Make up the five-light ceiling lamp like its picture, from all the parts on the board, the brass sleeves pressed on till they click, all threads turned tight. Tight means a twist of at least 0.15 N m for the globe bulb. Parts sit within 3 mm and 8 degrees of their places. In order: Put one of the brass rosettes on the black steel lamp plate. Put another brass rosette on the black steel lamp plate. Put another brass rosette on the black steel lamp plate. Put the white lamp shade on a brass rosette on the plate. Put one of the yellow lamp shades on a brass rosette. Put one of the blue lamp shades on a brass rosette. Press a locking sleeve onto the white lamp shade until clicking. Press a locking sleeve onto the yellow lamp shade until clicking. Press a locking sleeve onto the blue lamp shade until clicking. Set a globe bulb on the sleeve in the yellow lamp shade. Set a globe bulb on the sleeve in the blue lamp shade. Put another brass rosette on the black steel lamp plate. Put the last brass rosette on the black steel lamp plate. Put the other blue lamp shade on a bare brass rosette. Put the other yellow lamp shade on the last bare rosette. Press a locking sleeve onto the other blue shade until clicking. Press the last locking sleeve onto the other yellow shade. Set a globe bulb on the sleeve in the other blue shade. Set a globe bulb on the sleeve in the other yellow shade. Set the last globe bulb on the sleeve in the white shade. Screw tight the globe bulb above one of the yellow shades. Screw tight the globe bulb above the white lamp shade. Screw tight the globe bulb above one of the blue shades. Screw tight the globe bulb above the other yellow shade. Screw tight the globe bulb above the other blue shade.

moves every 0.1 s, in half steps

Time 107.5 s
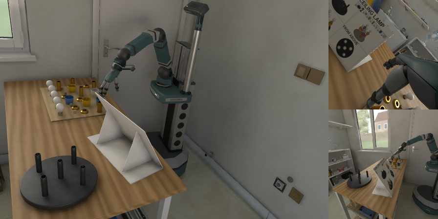C527 R444649588501600499444500417096t515488623i521606624m504606625e504574686

hold
R500496500
R500486500e500486500
R500472500e500470500
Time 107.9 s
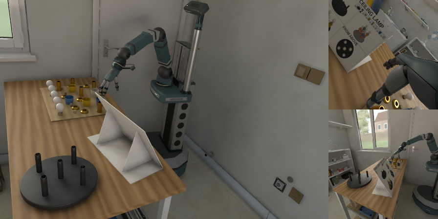C527 R444646588501600500444500417096t515488623i521606624m504606625e504574686

R500460500e500458500
R500452502e500456502
R500448500e502456502
R500450500e500458502
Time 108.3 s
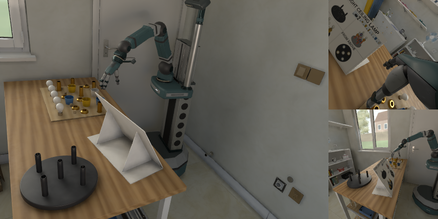C527 R444636588501600500444500417096t515488623i521606624m504606625e504564687

R500454500e500458500
R500458500e500458500
R500458500e500458500
R500460500e500458500
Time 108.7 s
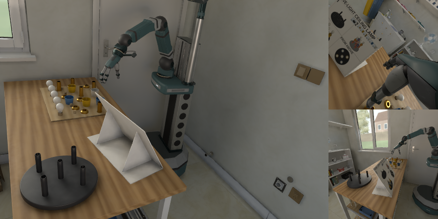C527 R444627588501600500444500417096t515488623i521606624m504606625e504555687

R500458500e500458500
R500458502e500458500
R500460502e500460500
R500462500e500460500
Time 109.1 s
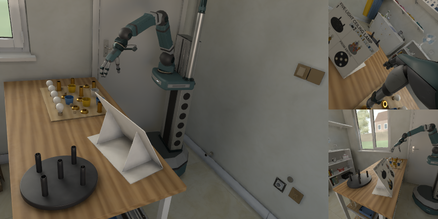C527 R444618588501600500444500417096t515488623i521606624m504606625e504546687

R500464500e498460498
R500472500e498460498
R500486500e498476498
hold
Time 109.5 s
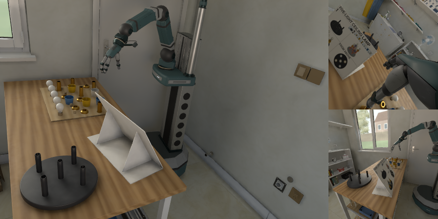C527 R444613588501600499444500417096t515488623i521606624m504606625e504539686

hold
hold
hold
hold
B500500502
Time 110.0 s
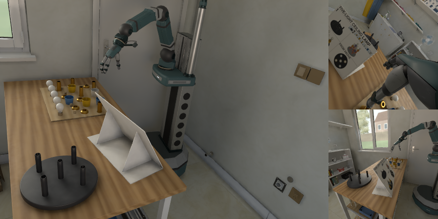C527 R444613588501600500444500417096t515488623i521606624m504606625e504539686

B500500508
B500500516
B500500523
B500500530
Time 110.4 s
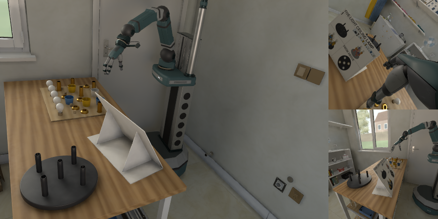C527 R450613584501600500448500415096t515488623i521606624m504606625e505539685

B500500537
B500500544
R502500498 B500500550
B500500556
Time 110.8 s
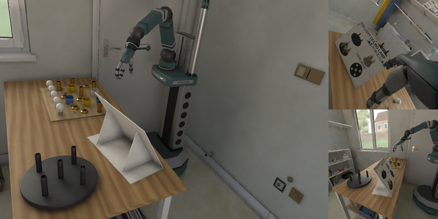C527 R468613574501600500459500409096t515488623i521606624m504606625e511539681

B500500562
B500500566
R502498500 B500500571
B500500575
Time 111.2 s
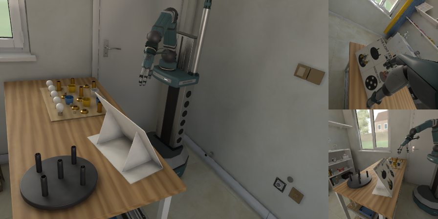C527 R500613563501600500478500403096t515488623i521606624m504606625e520539676

B500500578
B500500581
B500500582
B500500584
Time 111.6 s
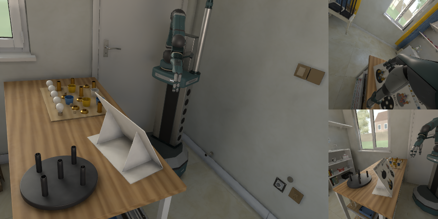C527 R540613558501600500502500400096t515488623i521606624m504606625e533539673

B500500585
B500500586
B500500585
B500500584
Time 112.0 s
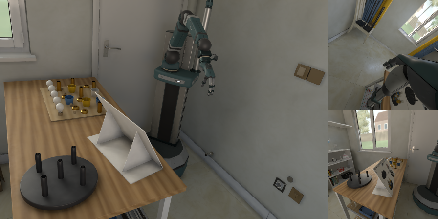C527 R582613563501600500527500404096t515488623i521606624m504606625e547539673

B500500583
B500500581
B500500577
B500500573
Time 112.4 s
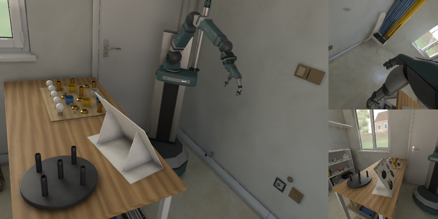C527 R620613578501600500549500413096t515488623i521606624m504606625e559539676

B500500569
B500500564
B500500559
R498500500 B500500554
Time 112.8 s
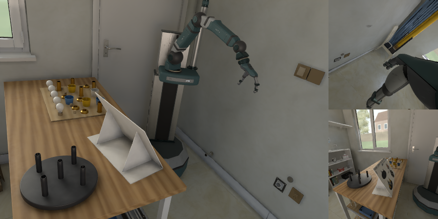C527 R647613597501600501565500424096t515488623i521606624m504606625e569539680

B500500547
B500500541
B500500535
B500500528
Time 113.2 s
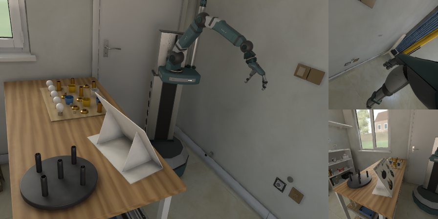C527 R663613611501600501574500433096t515488623i521606624m504606625e574539684

B500500520
R498500498 B500500512
B500500505
B506500501
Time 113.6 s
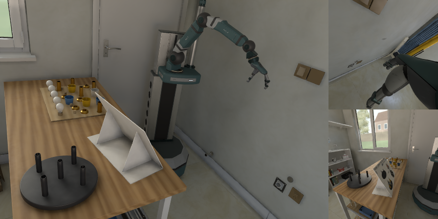C527 R667613616501600500577500436096t515488623i521606624m504606625e576539686

B518500499
B532500499
B544500499
B553500499
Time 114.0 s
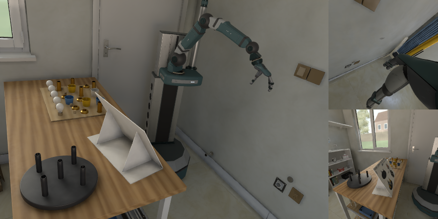C527 R670613605501600500577500436096t515488623i521606624m504606625e579539674

B560500499
R500500498 B563500499
B562500499
B559500499
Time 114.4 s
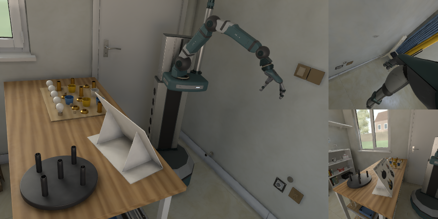C527 R677613579501600501577500436096t515488623i521606624m504606625e586539649

B552500499
B543500499
B530500499
B516500500
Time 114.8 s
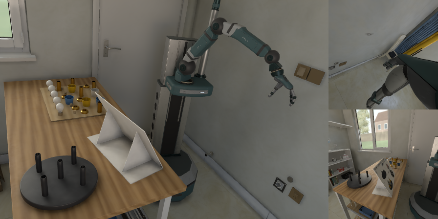C527 R682614560500600501576500435096t515488623i521606624m504606625e591539631

B505500498
B502500493
B504500485
B507500476
